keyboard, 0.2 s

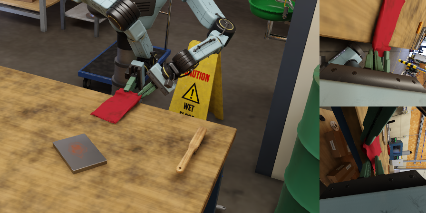R -53 868 1547, -33 27 -90, -9 -96 -25, 13. L 4 864 1524, -69 72 0, -70 -67 25, 3. Camera 885, 4 51 86, 100 -8 0

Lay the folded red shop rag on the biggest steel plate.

R> f4 w1 x13 L> x1
